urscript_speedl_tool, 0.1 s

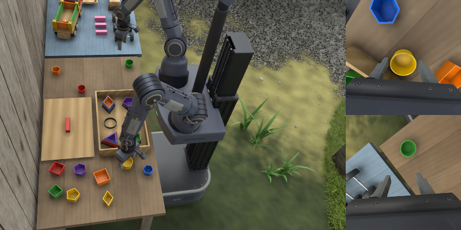R -101 1308 1489, 0 100 0, -31 0 -95, 59. L -14 1405 790, 0 100 0, -63 0 -77, 69. Base. Camera 1439, 11 79 61, 99 -14 0

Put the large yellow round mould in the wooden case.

speedl(in_tool([0.000, 0.000, 0.000, 0.00, 0.00, 0.00]), a=5) # right
rq_move(118) # right
speedl(in_tool([0.000, 0.000, 0.000, 0.00, 0.00, 0.00]), a=5) # left
rq_move(128) # left
set_base([0.000, 0.000, 0.00])
